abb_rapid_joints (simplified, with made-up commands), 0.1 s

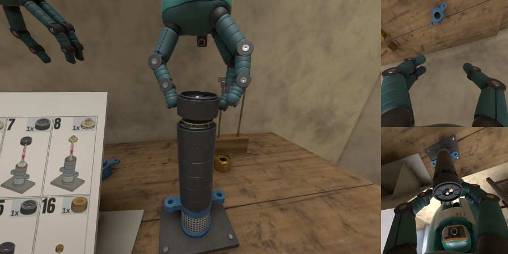R joints 149 51 -116 112 141 -63 173, 362 -49 260, -29 8 -95, -33 -94 2, 56, tips 0 -29 148, 12 40 150, -12 49 147. L joints 128 81 -91 101 102 -70 -64, 580 235 333, 35 -15 -92, 38 93 -1, 73, tips 0 46 145, 12 -44 146, -12 -45 147. Torso joints 410. Base. Head -10 20. Camera 191 -16 280, 92 -16 -35, -17 -99 0
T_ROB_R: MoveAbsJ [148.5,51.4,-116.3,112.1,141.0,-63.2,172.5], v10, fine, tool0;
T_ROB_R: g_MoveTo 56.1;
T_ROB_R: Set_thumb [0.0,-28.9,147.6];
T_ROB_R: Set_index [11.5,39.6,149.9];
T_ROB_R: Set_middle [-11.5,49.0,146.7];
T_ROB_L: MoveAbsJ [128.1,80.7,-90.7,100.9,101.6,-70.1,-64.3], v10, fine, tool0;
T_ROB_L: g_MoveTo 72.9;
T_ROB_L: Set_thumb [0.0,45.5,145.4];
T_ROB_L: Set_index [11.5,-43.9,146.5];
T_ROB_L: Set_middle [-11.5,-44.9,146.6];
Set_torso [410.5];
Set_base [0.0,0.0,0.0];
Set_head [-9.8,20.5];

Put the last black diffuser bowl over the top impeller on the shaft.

T_ROB_R: MoveAbsJ [147.7,50.4,-117.9,112.4,140.4,-60.8,172.1], v80, fine, tool0;
T_ROB_R: g_MoveTo 41.3;
T_ROB_R: Set_thumb [0.0,-21.1,145.9];
T_ROB_R: Set_index [11.5,28.2,149.2];
T_ROB_R: Set_middle [-11.5,49.3,146.7];
T_ROB_L: MoveAbsJ [127.7,80.6,-90.8,100.9,101.5,-69.8,-64.3], v20, fine, tool0;
T_ROB_L: g_MoveTo 73.2;
T_ROB_L: Set_thumb [0.0,45.7,145.1];
T_ROB_L: Set_index [11.5,-44.1,146.4];
T_ROB_L: Set_middle [-11.5,-44.6,146.6];
Set_torso [412.2];
Set_base [0.1,0.1,0.0];
Set_head [-9.7,20.5];
